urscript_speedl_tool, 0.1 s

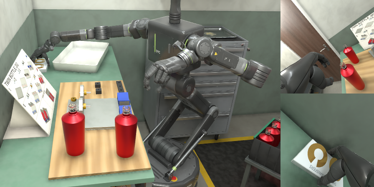R -644 740 1792, -8 98 16, -98 -5 -19, 87, tips 15 -5 125, 23 100 126, 6 95 126, -10 40 59, -21 40 54. L 70 450 917, -37 91 -20, 79 42 44, 40, tips 15 -19 124, 24 -75 126, 7 -74 125, -10 -40 66, -21 -39 59. Base. Camera 762, 2 46 89, 100 -5 0

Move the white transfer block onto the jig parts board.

speedl(in_tool([-0.001, 0.006, -0.056, -0.05, 0.01, 0.01]), a=5) # right
rq_move(64) # right
set_thumb([0.000, 0.000, 0.000]) # right
set_index([0.000, 0.000, 0.000]) # right
set_middle([0.000, 0.000, 0.000]) # right
set_ring([0.000, 0.000, 0.000]) # right
set_little([0.000, 0.000, 0.000]) # right
speedl(in_tool([0.004, -0.005, 0.003, -0.01, -0.02, 0.01]), a=5) # left
rq_move(148) # left
set_thumb([0.000, 0.000, 0.000]) # left
set_index([0.000, 0.000, 0.000]) # left
set_middle([0.000, 0.000, 0.000]) # left
set_ring([0.000, 0.000, 0.000]) # left
set_little([0.000, 0.000, 0.000]) # left
set_base([0.000, 0.000, 0.00])
